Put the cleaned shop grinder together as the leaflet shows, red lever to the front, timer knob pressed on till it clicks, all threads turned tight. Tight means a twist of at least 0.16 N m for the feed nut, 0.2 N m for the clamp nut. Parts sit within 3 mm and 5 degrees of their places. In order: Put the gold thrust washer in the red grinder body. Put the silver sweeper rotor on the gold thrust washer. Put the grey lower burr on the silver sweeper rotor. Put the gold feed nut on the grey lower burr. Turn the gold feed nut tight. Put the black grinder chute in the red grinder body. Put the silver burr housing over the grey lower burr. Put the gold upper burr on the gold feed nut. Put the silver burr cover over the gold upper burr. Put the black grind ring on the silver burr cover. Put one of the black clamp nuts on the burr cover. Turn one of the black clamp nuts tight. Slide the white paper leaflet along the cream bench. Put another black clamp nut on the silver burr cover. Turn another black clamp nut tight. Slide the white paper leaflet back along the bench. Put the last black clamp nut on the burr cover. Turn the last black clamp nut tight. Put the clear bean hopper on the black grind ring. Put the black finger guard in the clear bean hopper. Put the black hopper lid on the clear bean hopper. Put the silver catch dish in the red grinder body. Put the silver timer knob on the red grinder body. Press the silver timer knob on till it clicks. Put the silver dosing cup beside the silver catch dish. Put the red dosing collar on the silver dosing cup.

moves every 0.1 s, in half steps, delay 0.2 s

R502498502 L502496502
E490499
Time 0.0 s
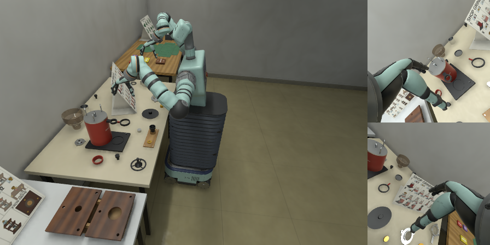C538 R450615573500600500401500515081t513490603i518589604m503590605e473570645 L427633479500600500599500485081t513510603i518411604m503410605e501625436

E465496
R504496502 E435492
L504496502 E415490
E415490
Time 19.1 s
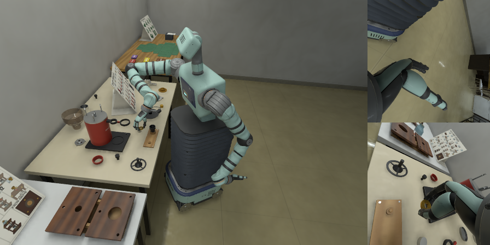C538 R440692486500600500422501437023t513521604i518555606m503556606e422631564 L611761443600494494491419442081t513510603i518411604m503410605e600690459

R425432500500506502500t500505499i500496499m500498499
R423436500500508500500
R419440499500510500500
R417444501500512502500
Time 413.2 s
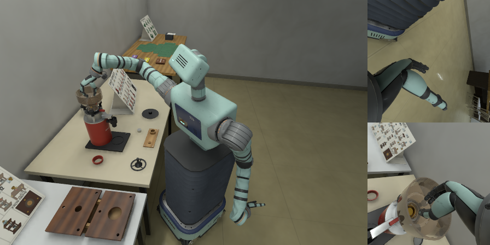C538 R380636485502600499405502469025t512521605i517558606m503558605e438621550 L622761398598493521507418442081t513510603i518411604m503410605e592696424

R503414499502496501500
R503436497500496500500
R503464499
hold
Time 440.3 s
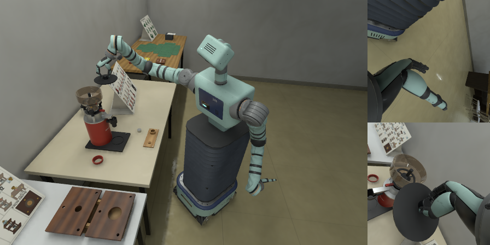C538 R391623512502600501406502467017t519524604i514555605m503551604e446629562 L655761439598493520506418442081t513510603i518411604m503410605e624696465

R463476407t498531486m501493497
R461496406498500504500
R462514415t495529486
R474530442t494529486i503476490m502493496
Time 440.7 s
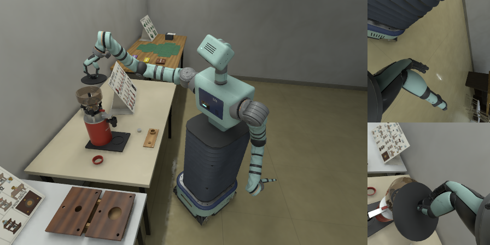C538 R382618493501600500405501468015t521525604i513556605m502551604e440624539 L655761439598493520506419442081t513510603i518411604m503410605e625696465

R488540471
R498526490t493529487
R503508499
Rt504529487i491480491m500488495
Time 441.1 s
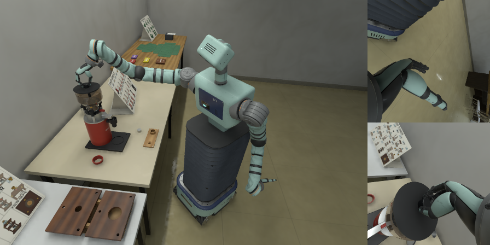C538 R378625485500600500405500468015t511525604i526552605m504554605e439628534 L655761439598493520506419442081t513510603i518411604m503410605e625696465

Rt510528488m500486494
Rt513528488
R503496499t514528488
R504496500501500503500t514529487i492482491
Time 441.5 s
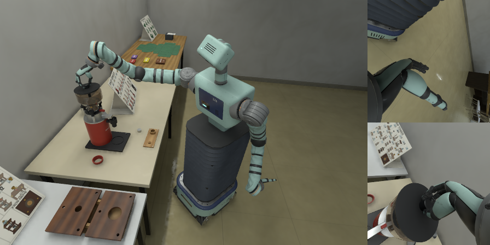C538 R378625485500600500405500468013t505526603i525549604m503555605e439628534 L655761439598493520506419442081t513510603i518411604m503410605e625696465

R506496500502500510500
R507496503503500514500t514530486i493479490
R507494503503500514500i500477491m502488495
R506496500504500510500t504531486i501477491m502491496
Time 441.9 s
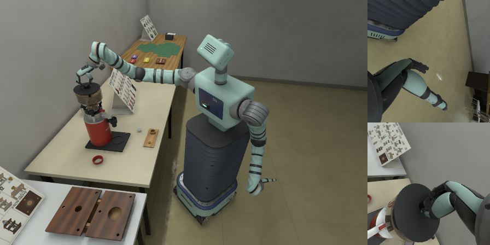C538 R378625485494600501405494468017t515524604i516555605m502552605e439630536 L655761439598493520506419442081t513510603i518411604m503410605e625696465

R504496500
Rt495530486
hold
Rt493530486
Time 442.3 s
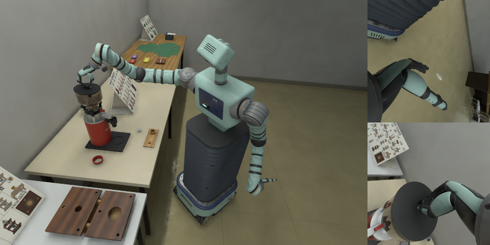C538 R379625485489599503406491468016t522525604i514555605m503551604e439631537 L655761439598493520506419442081t513510603i518411604m503410605e625696465

R502496501501500498500
R501496503502500494500
R498496504504500491500t493530486i503476490
R498494504505500489500
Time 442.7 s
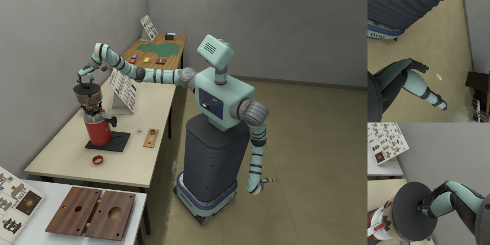C538 R378625485491600504406493468017t520525604i514556606m503552605e439630536 L655761439598493520506419442081t513510603i518411604m503410605e625696465

R501496503503500493500
R502496501t495530486
hold
R504496502500500500500
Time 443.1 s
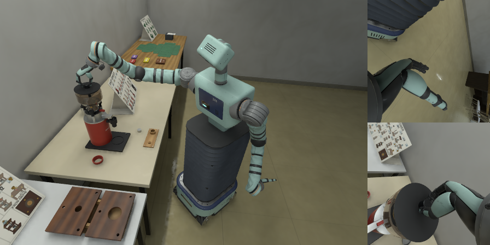C538 R378625486497600506405499468018t514524604i514555605m503554605e439628534 L655761439598493520506419442081t513510603i518411604m503410605e625696465

hold
hold
R503500497497500501500
R507504494493500501500t507531487i503479491m501488495
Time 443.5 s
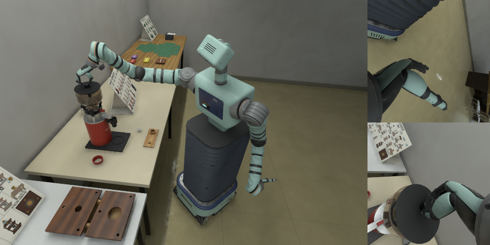C538 R378625486497600506405499467018t507523604i514554605m503555605e439628534 L655761439598493520506419442081t513510603i518411604m503410605e625696465

R506508496
R504510500497500501500
R504512500t511531487i494488495m500486494
R503512499t512530487i493492496m500484493
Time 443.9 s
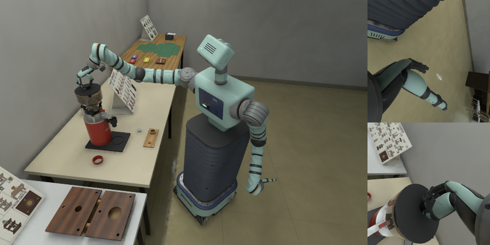C538 R378628485496600503405498468013t504525603i524545603m505556606e439631536 L655761439598493520506419442081t513510603i518411604m503410605e625696465

R502508501
Rt514530487i495487494
hold
hold
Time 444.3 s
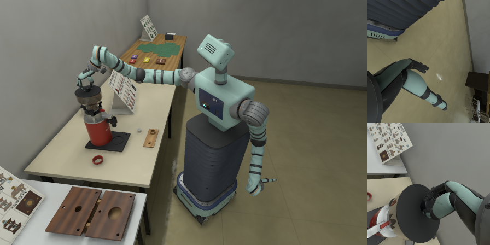C538 R379630485496600502406497467016t506525603i520549604m504557605e439632536 L655761439598493520506419442081t513510603i518411604m503410605e625696465

Rt512531485
hold
Rt504517495i500491497m500493497
Rt497500500i500499500m500501500
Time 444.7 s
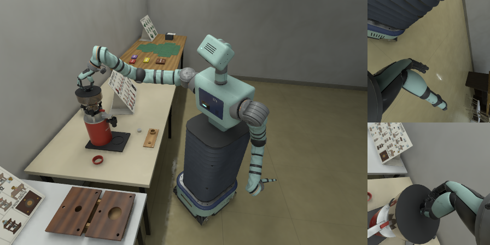C538 R378630485496600503406497467017t513524604i516551605m504555605e439632536 L655761439598493520506419442081t513510603i518411604m503410605e625696465

Rt496499500i501500500m500502500
Rt496499500i500501500m500502500
Rt498499499i500502499m500502500
Rt498498499m500503500
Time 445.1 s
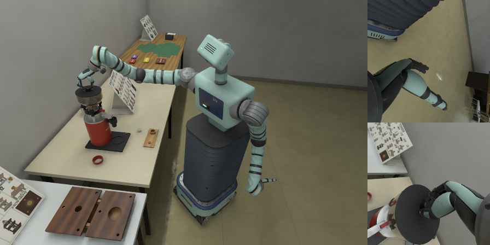C538 R379630485496600503405497467021t511521605i517553605m504557605e439632536 L655761439598493520506419442081t513510603i518411604m503410605e625696465

Rt500492499i500509500m500508500
Rt501487500i500516501m500513500
Rt502485501i501520501m500516500
Rt502484500i501519500m499518499
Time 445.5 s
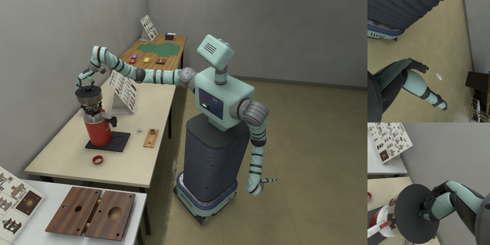C538 R378630485496600503405497468036t511515604i517561605m504564606e439632536 L655761439598493520506419442081t513510603i518411604m503410605e625696465

Rt501483500i501518500m499518500
Ri500510500m499512500
Ri500506500m500505500
hold
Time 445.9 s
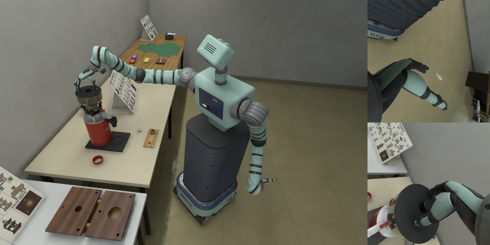C538 R378630485496600503405497468078t512495605i518585606m503585606e439632536 L655761439598493520506419442081t513510603i518411604m503410605e625696465

hold
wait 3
R502480501
R502456501
R494452519502500501500
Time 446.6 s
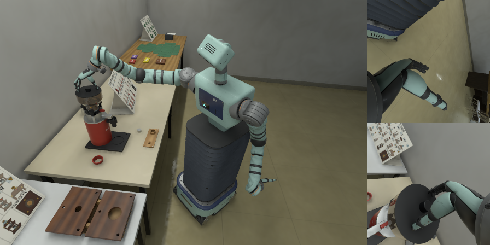C538 R378630485496600503405497468080t512493604i518585606m504586605e439631536 L655761439598493520506419442081t513510603i518411604m503410605e625696465

R477466551506500502500
R468496573509502504500
R470532578511502505500
R476558574512500503500
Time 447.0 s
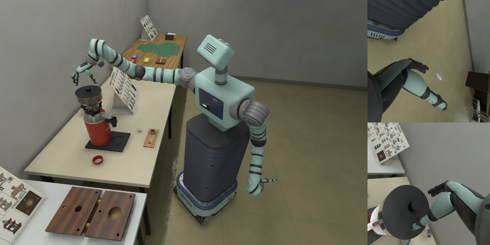C538 R375622492496600505405498468080t512493604i518585606m504586605e439626538 L655761439598493520506419442081t513510603i518411604m503410605e625696465

R482570569510500502500
R487576564509502504500
R491576559511502505500
R492578557512502503500e517544542
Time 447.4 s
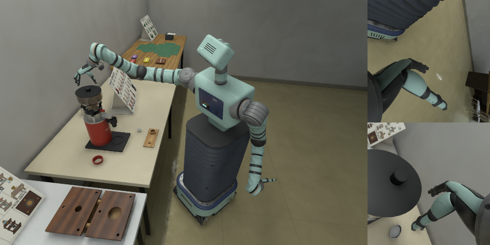C538 R369637509494599513405498468080t512493604i518585606m504586605e442635550 L655761439598493520506418442081t513510603i518411604m503410605e625696465

R490582556510500502500
R489584552510500502500
R491584548510502502500
R492586544510502502500
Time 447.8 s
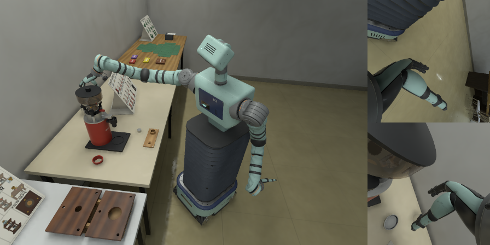C538 R366655522491597521405498468080t512493604i518585606m504586605e446644560 L655761439598493520506418442081t513510603i518411604m503410605e625696465

R494588541510500502500
R494592534512500503500
R495594528511502505500
R498598521509502504500
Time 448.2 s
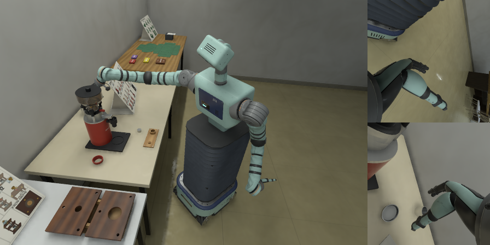C538 R363676532490595529405500469080t512493604i518585606m504586605e451652565 L655761439598493520506418442081t513510603i518411604m503410605e625696465

R498598514510500502500
R501596509510500502500
R502594505509500504500
R501582503507500503500
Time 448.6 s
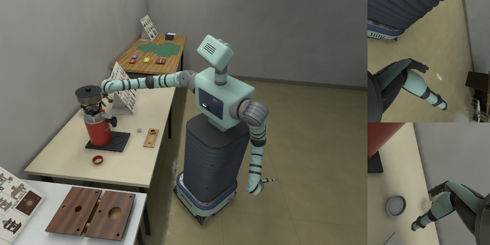C538 R362699537489592536405500470080t512493604i518585606m504586605e453661563 L655761439598493520506418442081t513510603i518411604m503410605e625696465

R503564499
R505538498
R503512499
R502500501
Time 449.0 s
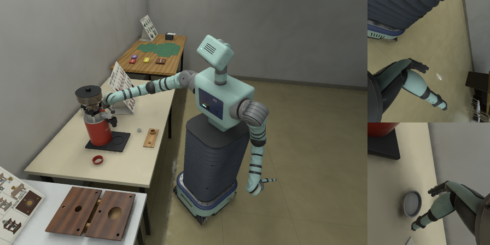C538 R362716537488591540405501470080t512493604i518585606m504586605e455667560 L655761439598493520506418442081t513510603i518411604m503410605e625696465

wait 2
R503494499
R503496499
R498506499
R494518498
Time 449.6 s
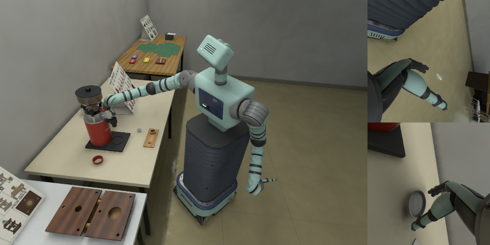C538 R362717537488591540405500470080t512493604i518585606m504586605e455667560 L655761439598493520506418442081t513510603i518411604m503410605e625696465

R497520497
R501520498
R503510499
hold
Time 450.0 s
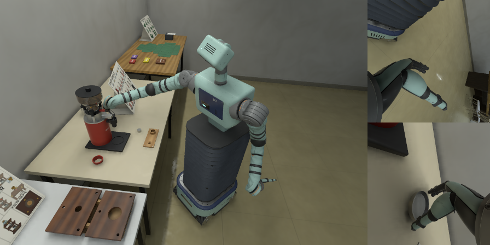C538 R361722537488591540405501470080t512493604i518585606m504586605e454668556 L655761439598493520506419442081t513510603i518411604m503410605e625696465

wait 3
Rt500503500i500500499m500497500
Rt500506500i500498500m500495500
Ri500498499m500495500
Rt500505500i500500499m500495500
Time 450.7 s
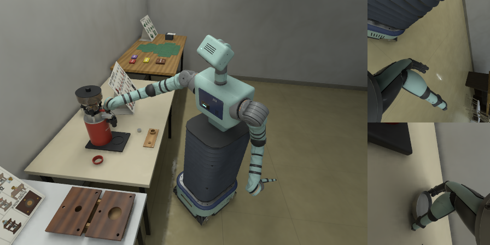C538 R361723537488591540405500470077t512495605i518583606m504584605e454669556 L655761439598493520506418442081t513510603i518411604m503410605e625696465

Rt500505500i500503499m500495500
Rt501500500i500507498m500495500
Rt500499500m500495500
Rt500504501i500504499m500499500
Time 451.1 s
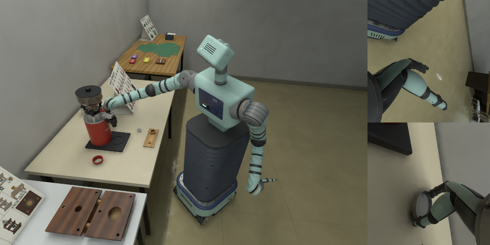C538 R361723537488591540405500470068t513499604i517580607m504578605e454669556 L655761439598493520506418442081t513510603i518411604m503410605e625696465

Rt500513501i500498501m500498500
Rt500520500i500493502m500497500
Rt500519500i500491502m500494500
Rt500515499m500491499
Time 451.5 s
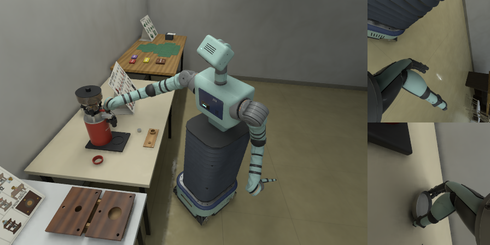C538 R361723537488591540405500470067t513502605i517583606m504579605e454669556 L655761439598493520506418442081t513510603i518411604m503410605e625696465

R503490499m500490499
R508470497500498500500
R520452493500494500500
R553464481502484501500
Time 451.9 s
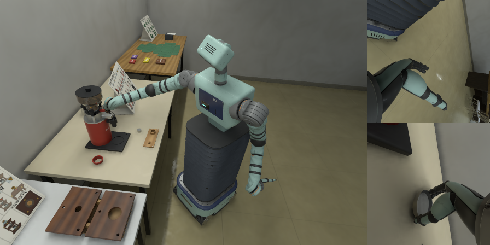C538 R361722536488591540405500470064t513503605i517581607m503579605e454668558 L655761439598493520506418442081t513510603i518411604m503410605e625696465

R585482466500476500500
R599486459498474499500
R600480457500474500500
R597474454501478498500
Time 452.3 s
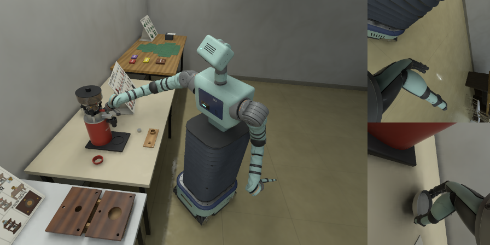C538 R374715531482591538410500457064t513503605i517581607m503579605e462668572 L655761439598493520506418442081t513510603i518411604m503410605e625696465

R593470452499482497500e521486533
R589470446499484497500
R587474436501486498500
R582484428501488498500
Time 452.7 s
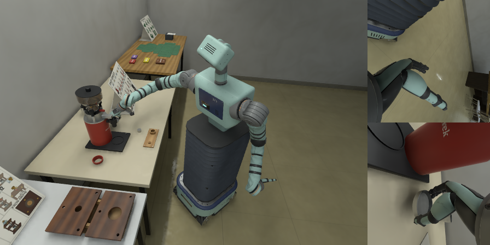C538 R395710521475590535418499443064t513503605i517581607m503579605e468666579 L655761439598493520506419442081t513510603i518411604m503410605e624696465

R574492420501488498500
R566498413498490499500t499515500m501491500
R560504408498492499500
R554510406501492498500
